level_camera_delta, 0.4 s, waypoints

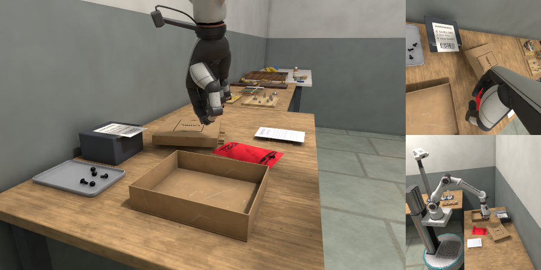R 21 173 580, 25 90 -35, -25 41 88, 3, tips 25 49 155, 25 85 157, 9 62 105, -14 57 94, -30 55 85. Base. Camera 283, 0 33 95, 100 -1 0

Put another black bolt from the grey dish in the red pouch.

R435501479485451509499t500500500i500499500m500500500r500500499l500500500 B500500500
